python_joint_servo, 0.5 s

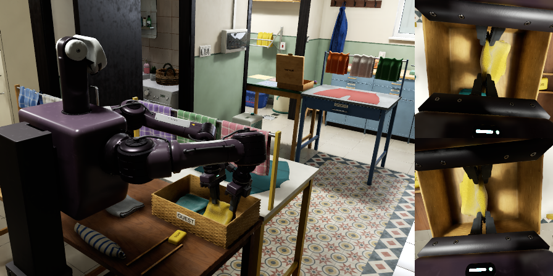R joints 95 41 -113 80 -64 15 41, 555 -221 100, 0 20 -98, 100 1 0, 7. L joints 89 -16 -112 41 -64 21 63, 555 -136 99, 0 -19 -98, -100 0 0, 8. Torso joints 755. Base. Camera -511 -892 839, 75 57 -34, 61 -79 3
right.servo_j([1.660, 0.712, -1.969, 1.399, -1.115, 0.269, 0.712])
right.gripper.move(0.007)
left.servo_j([1.561, -0.282, -1.961, 0.724, -1.121, 0.369, 1.103])
left.gripper.move(0.008)
torso.move(0.755)
base.move(0.000, 0.000, 0.000)

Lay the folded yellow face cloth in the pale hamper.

right.servo_j([1.637, 0.707, -1.969, 1.382, -1.074, 0.236, 0.711])
right.gripper.move(0.005)
left.servo_j([1.542, -0.293, -1.980, 0.696, -1.090, 0.344, 1.096])
left.gripper.move(0.006)
